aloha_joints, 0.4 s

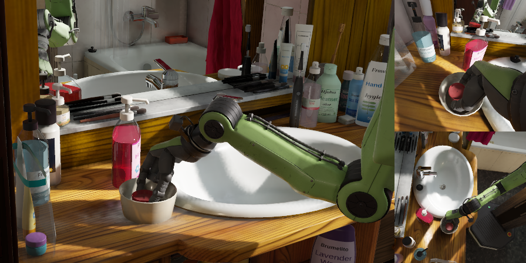R joints 7 9 107 -74 57, 548 -206 886, 27 37 -89, 71 -70 -7, 33, tips 15 14 124, 15 79 126, 6 43 72, -10 41 63. Torso joints 758. Camera 103 865 1477, 29 -88 -37, -94 -33 5
[0.123, 0.153, 1.871, -1.292, 0.997, 0.34, 0.015, 0.014, 0.124, 0.015, 0.079, 0.126, 0.006, 0.043, 0.072, -0.010, 0.041, 0.063, 0.758]

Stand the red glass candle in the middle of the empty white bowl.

[0.168, 0.164, 1.992, -1.460, 0.989, 0.34, 0.015, 0.014, 0.124, 0.015, 0.079, 0.125, 0.006, 0.044, 0.074, -0.010, 0.041, 0.065, 0.758]
